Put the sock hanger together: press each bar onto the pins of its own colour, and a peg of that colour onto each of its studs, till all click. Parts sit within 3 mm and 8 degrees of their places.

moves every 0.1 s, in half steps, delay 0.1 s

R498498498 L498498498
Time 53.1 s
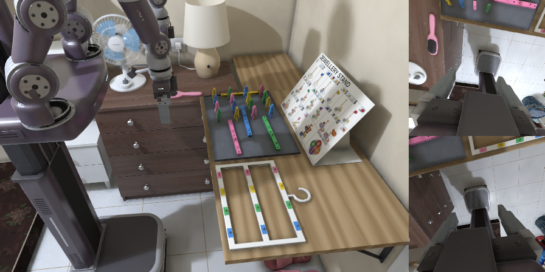C539 R469635448499600500505500400094e441516432 L462621519499600500506500400094e423507509

B501500497
B505502489
B511503477
B517505465
B521506455
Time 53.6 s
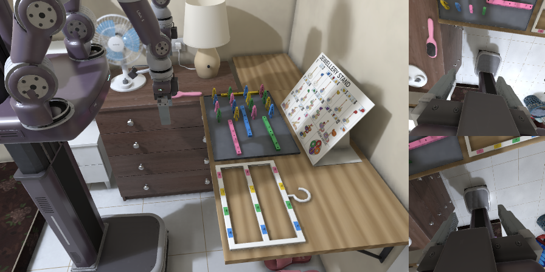C539 R471635445500600500501500400094e443516431 L467621516500600500502500400094e427507508

B525507445
B530507436
B533508429
B535508425
B538509420
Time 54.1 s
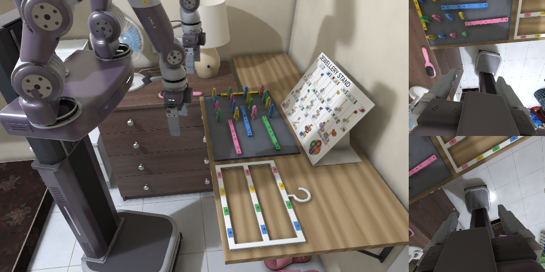C539 R482635430499600500479500402094e450516422 L494621500499600500480500402094e451507501

B539509418
B538509418
B537508420
B536508424
B533508430
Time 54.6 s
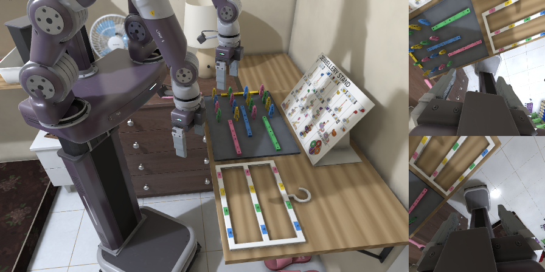C539 R491636406499600500451500413094e458516408 L523621469499600500452500412094e481507484

B530507436
B525506445
B521506454
B516505465
B511503476
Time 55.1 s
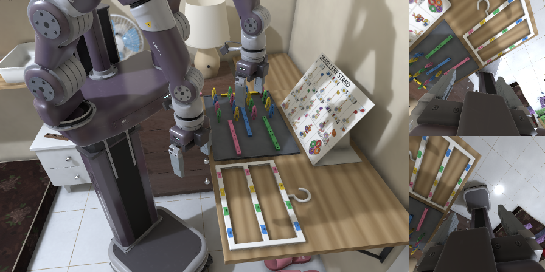C539 R492635387499600500434500425094e461516395 L537621442499600500435500424094e502507463

B505501488
hold
hold
hold
hold
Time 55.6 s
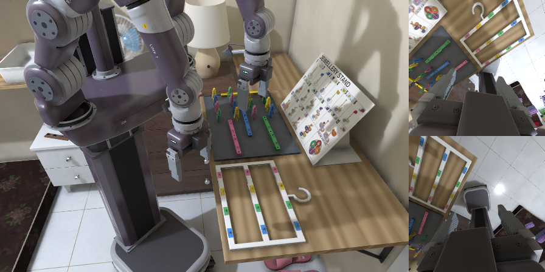C539 R492635386499600500432500427094e461516394 L537621440499600500433500426094e503507461

hold
R477500486500504500500 L496508519500502500460
R450498473500506500500 L490518543500506500460
R425498458500512498500 L485528568500514500460
R410498448500516498500 L484536587500522500478
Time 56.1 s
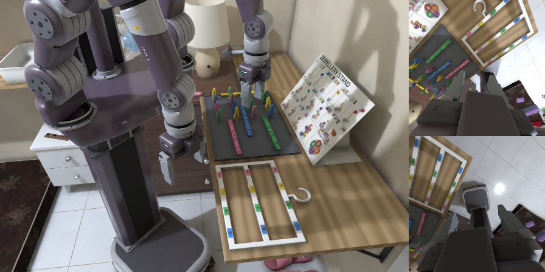C539 R484635380500600501429500430094e456514390 L537625447499600500429499429036e504508463

R401498444498520500500 L484540595502528498500
R401498442498522502500 L484544597502534498500
R401500440498522502500 L484546597502536500500
R401500440498522500500 L485548592502536500500
R401500442498522500500 L484558585502536500500
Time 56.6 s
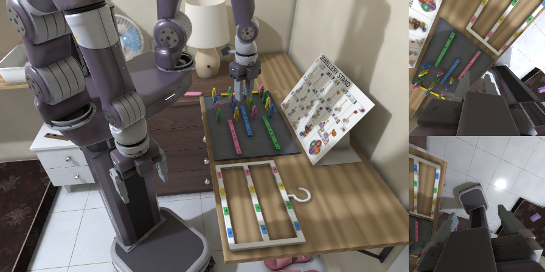C539 R461635367500600501418501443094e446511382 L533635469499600499414499449032e511511471

R406498445498518502500 L486570574502538498500
R422498454498514502500e469498477 L487584562502536498500e554572547
R441500467498508502500e479498484 L491592549502536498500e553586543
R466500480 L494596534500532500500
L498592523502526500500
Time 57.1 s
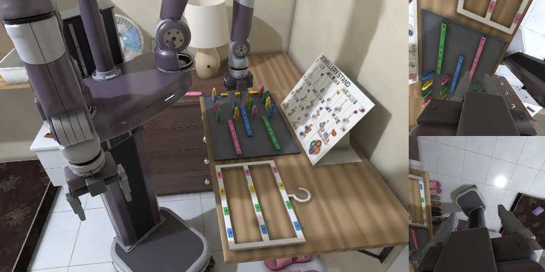C539 R442636355501600500412501453094e432511372 L531658485499600499402499482032e529531485

L496576511502518500500
L497550505502510498500
R498500500500502500500 L496526501
L496508499
hold
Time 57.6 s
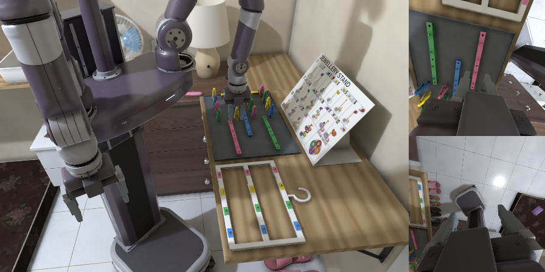C539 R442636355500600500411500454094e432511372 L530670487500600500400500490032e535544487

hold
hold
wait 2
R498498498
L498498500
hold
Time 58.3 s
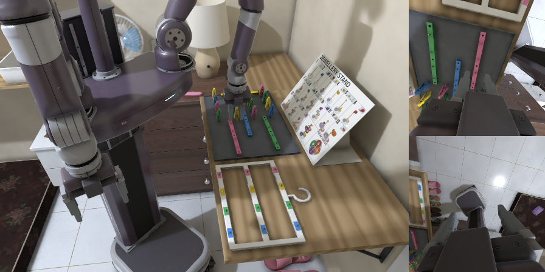C539 R442635355500600500411500454094e432511372 L530670487500600500400500490032e535544487

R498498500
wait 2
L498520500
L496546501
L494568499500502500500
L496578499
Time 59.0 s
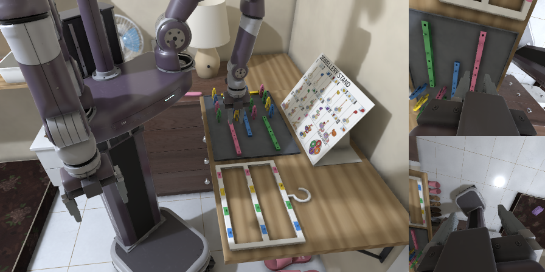C539 R441635355500600500411500454094e432511372 L530677487500600500400500490032e537548487

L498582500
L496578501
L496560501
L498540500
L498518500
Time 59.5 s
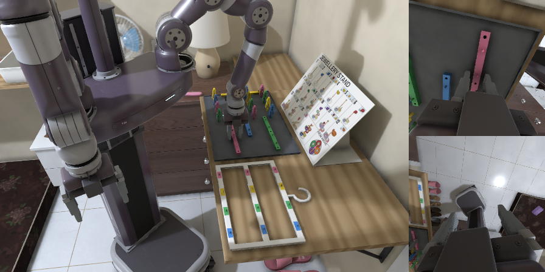C539 R442635355500600500411500454094e432511372 L530697487500600500400500491032e543571488

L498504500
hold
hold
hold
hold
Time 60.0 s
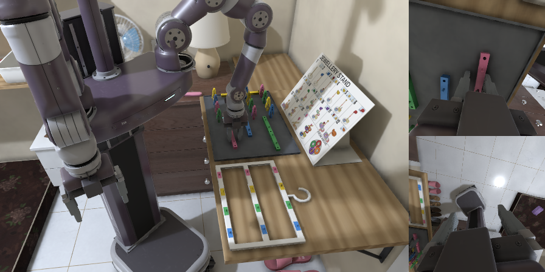C539 R442635355500600500411500454094e432511372 L530697487500600500400500491032e543572488

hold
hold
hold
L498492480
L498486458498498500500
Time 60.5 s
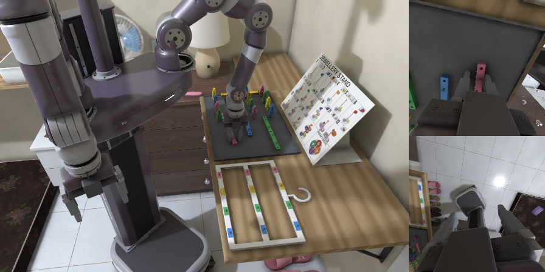C539 R442635355500600500411500454094e432511372 L530697485500600500400500491032e543571487

L499482433498494500500
L498482425500492500500
L498500447
L498520478
L498520498
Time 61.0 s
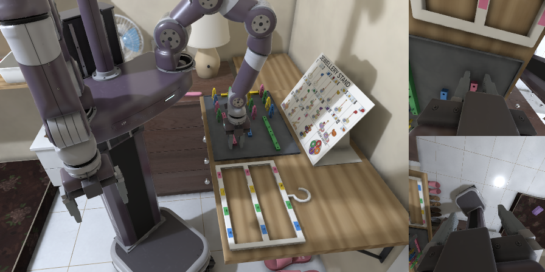C539 R442635354500600500411500454094e432511372 L530696472500600501401500487032e543571470

hold
hold
hold
L500498498
hold
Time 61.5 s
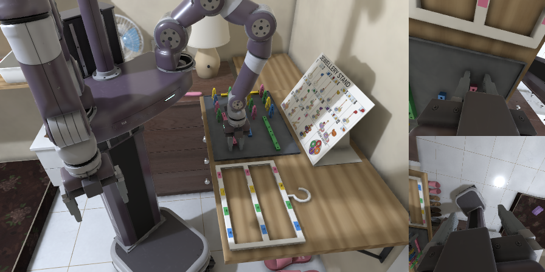C539 R442635355500600500411500454094e432511372 L530697472500600500401500487032e544572470

hold
hold
L498472502
L498444500
L498424500
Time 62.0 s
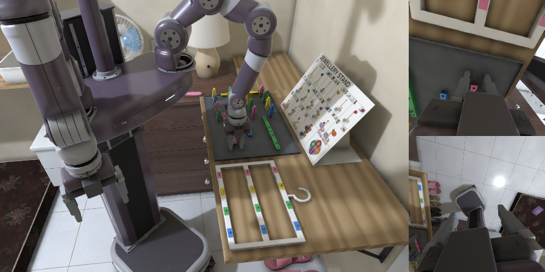C539 R442635355500600500411500454094e432511372 L530692472500600500401500487032e543566470

L498420500
L496432501
L498450500
L498472502
hold
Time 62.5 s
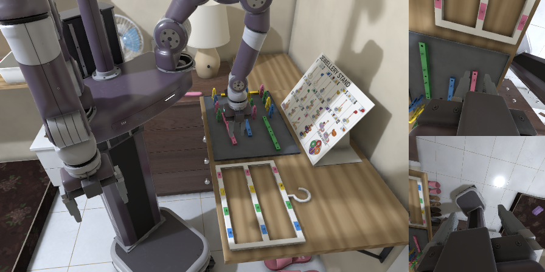C539 R442635355500600500411500454094e432511372 L530677472500600500401500487032e539551471

hold
hold
L505498515500496500508
L512496532500490500500
L516496542500478500500
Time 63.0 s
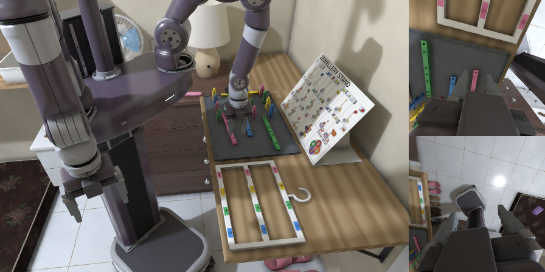C539 R442635354500600500411500454094e432511372 L531677475500600500401500484040e539551475

L517498544500470500500
L516498542500464500500
L515496538500462500500
L513496534500464500500
L511496535500464500500
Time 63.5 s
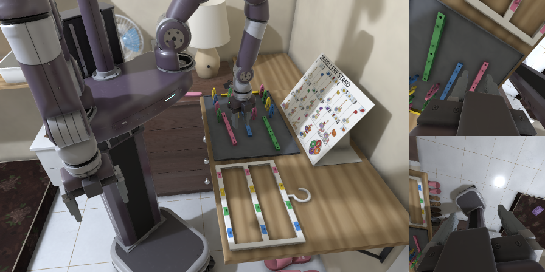C539 R442635355500600500411500454094e432511372 L535676484500600499410499457040e539550484

L510496533502464500500
L508496533502464500500
L504498532500464500500
L498498531500464500500
L487496529500464500500
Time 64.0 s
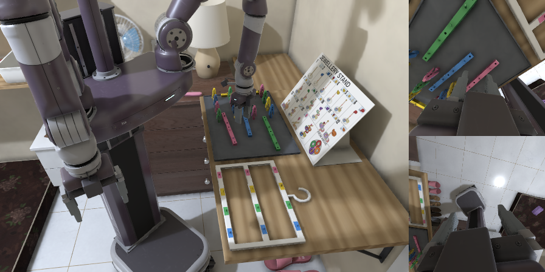C539 R442635355500600500411500454094e432511372 L537676494500600499431499428040e538549494

L481496526500462500500
L476496525500464500500
L474496525502464500500
L473496528502464500500
L471498528500464500500
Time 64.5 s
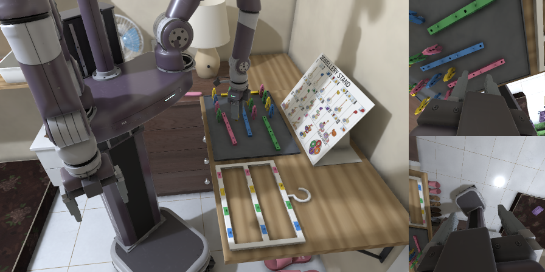C539 R442635355500600500411500454094e432511372 L532675501500600500458500409040e534549501

L469498530500464500500
L467496531500466500500
L471496528500476500500
L478498523500486500500
L487498515
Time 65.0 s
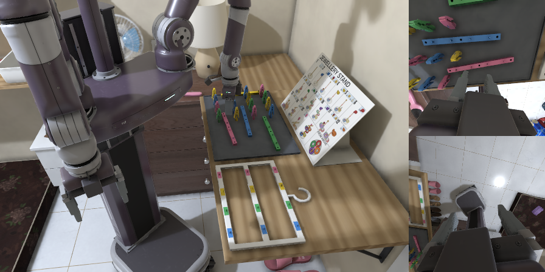C539 R442635355500600500411500454094e432511372 L525675507500600499481499402040e529548509

hold
hold
hold
hold
hold
L498500498502492500492
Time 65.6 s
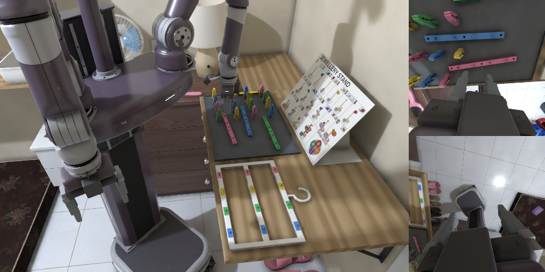C539 R442635355500600500411500454094e432511372 L524675509500600499483499402040e528548511

L500500498500482500500
L500500498500474500500
L498500500500468500500
L498500500500464500500
L500500500500462500500
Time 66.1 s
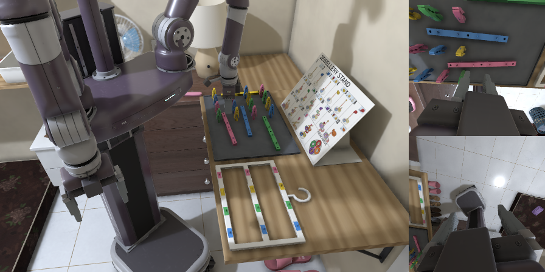C539 R442635355500600500411500454094e432511372 L524675508500600500503500400032e528549511

L500500500500462500500
L498500498500462500500
L498500498500462500500
L498500498500462500500
L500500500500462500500
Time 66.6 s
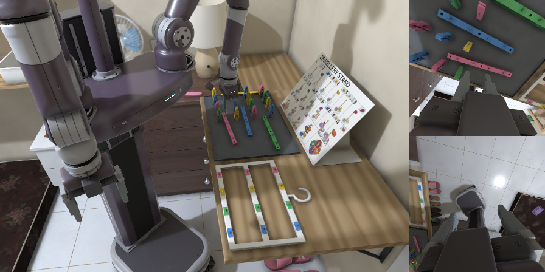C539 R442635355500600500411500454094e432511372 L524676508500600500537500407032e529549511

L500500500500462500500
L500500500500462500500
L498500498500462500500
L498500498500462500500
L498500498500462498500
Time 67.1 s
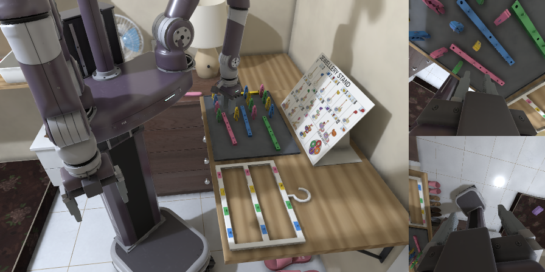C539 R442635355500600500411500454094e432511372 L524676508499600500567500425032e529549511

L500500498500464498500
L498500500500462500500
L498500500500462500500
L500500498500462500500
L500500498500464500500
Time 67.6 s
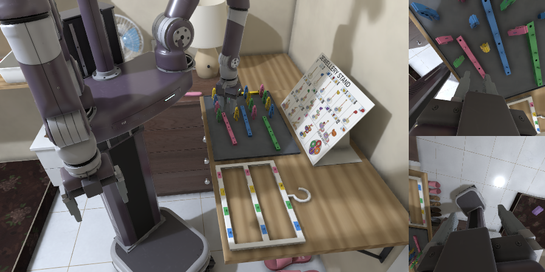C539 R442635355500600500411500454094e432511372 L524676508500600500586500449032e529550511

L498500498500464500500
L498500500500462500500
L498500500500462500500
L500500498500462500500
L500500498500462500500
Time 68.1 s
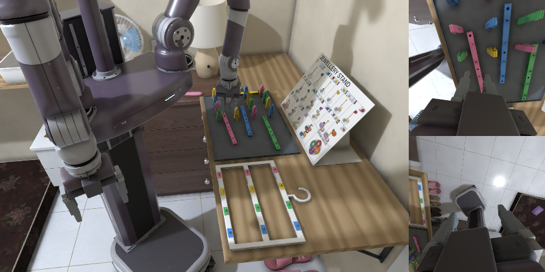C539 R442635355500600500411500454094e432511372 L524677508500600500598501481032e529550510

L498500498500464498500
L498500498500466498500
L498500500500474500500
L500500500500482500500
L500498500500490500500
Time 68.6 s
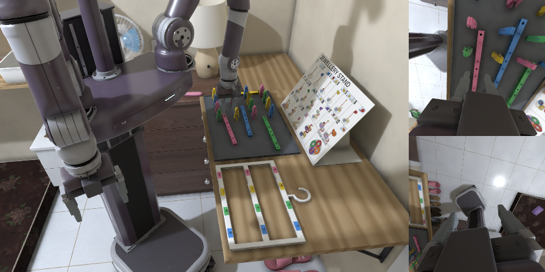C539 R442635355500600500411500454094e432511372 L524677508500600500599500514032e529551510

hold
hold
hold
L498516500
L498534500500498500500
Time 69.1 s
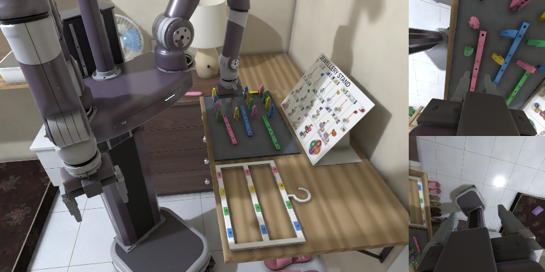C539 R442635355500600500411500454094e432511372 L524677508500600500599500517032e529550510

L498550500
L500560502
L498564500
L498556498
L498540498
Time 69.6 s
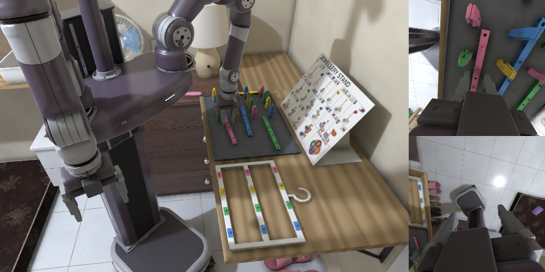C539 R442635355500600500411500454094e432511372 L524692508499600500598501518032e532564513

L500526500
L500512500500498498500
L498502500
hold
hold
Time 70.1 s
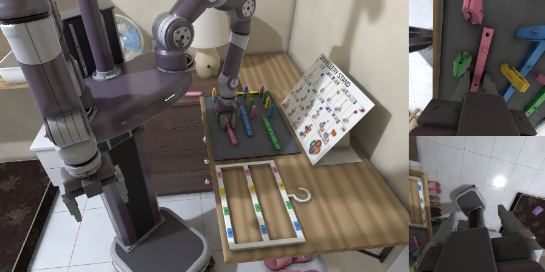C539 R442635355500600500411500454094e432511372 L524697508500600500598500518032e533571514

hold
L500498500500500500468
hold
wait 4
L498490498
L498476498
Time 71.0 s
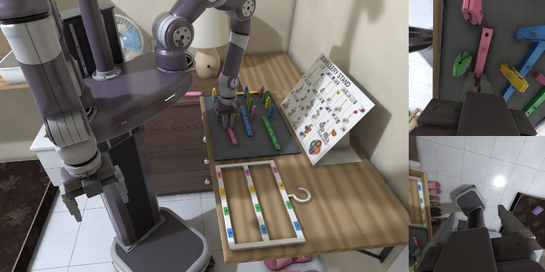C539 R442635355500600500411500454094e432511372 L524697508500600500598500518015e533571514

L500450498
L503426493500502500500
L509410484500506500500
L515410473500514500500
L521428461500524502500
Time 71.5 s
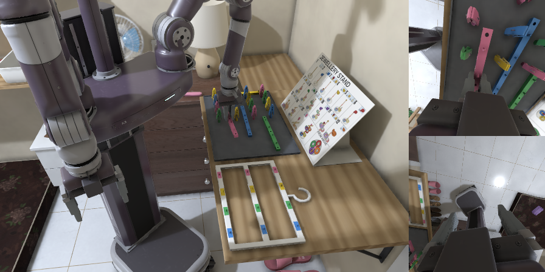C539 R442635355500600500411500454094e432511372 L526680506500600500599500516015e531552507

L524452455498534502500
L527474452498538500500
L529490452498538500500
L528504454500540500500
L526510456500540500500
